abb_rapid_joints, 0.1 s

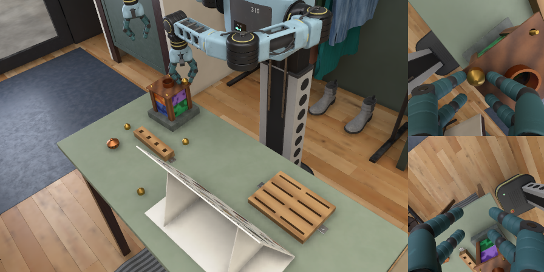R joints 89 97 -70 120 -80 106 55, 343 -415 250, 0 0 -100, -87 50 0, 34, tips 18 -25 132, 19 26 131, -19 25 131, -19 -25 131. L joints 92 -5 -90 89 -87 89 59, 346 -127 165, -1 -1 -100, 82 -57 0, 27, tips 18 22 131, 19 -21 131, -19 -21 131, -19 21 131. Torso joints 725. Base. Camera 988 817 895, -44 -59 -67, -75 66 -10
T_ROB_R: MoveAbsJ [89.2,96.6,-70.2,120.4,-80.2,106.2,55.2], vmax, fine, tool0;
T_ROB_R: g_MoveTo 34.2;
T_ROB_R: Set_thumb [18.5,-24.8,131.5];
T_ROB_R: Set_index [18.6,25.5,131.3];
T_ROB_R: Set_middle [-18.6,25.0,131.3];
T_ROB_R: Set_ring [-18.6,-24.9,131.2];
T_ROB_L: MoveAbsJ [92.4,-5.1,-89.6,89.0,-87.2,89.2,59.3], vmax, fine, tool0;
T_ROB_L: g_MoveTo 27.0;
T_ROB_L: Set_thumb [18.5,22.0,131.2];
T_ROB_L: Set_index [18.6,-21.2,131.1];
T_ROB_L: Set_middle [-18.6,-21.0,130.7];
T_ROB_L: Set_ring [-18.6,21.3,131.3];
Set_torso [724.6];
Set_base [0.0,0.0,0.0];

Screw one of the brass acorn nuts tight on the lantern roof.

T_ROB_R: g_MoveTo 33.9;
T_ROB_R: Set_index [18.6,25.5,131.4];
T_ROB_R: Set_middle [-18.6,25.5,131.2];
T_ROB_R: Set_ring [-18.6,-25.2,131.2];
T_ROB_L: MoveAbsJ [92.7,-5.7,-89.8,87.8,-87.0,89.0,74.6], vmax, fine, tool0;
T_ROB_L: g_MoveTo 26.9;
T_ROB_L: Set_index [18.6,-21.1,131.2];
T_ROB_L: Set_middle [-18.6,-21.3,130.8];
T_ROB_L: Set_ring [-18.6,21.6,131.3];
Set_base [-0.1,-0.2,0.0];
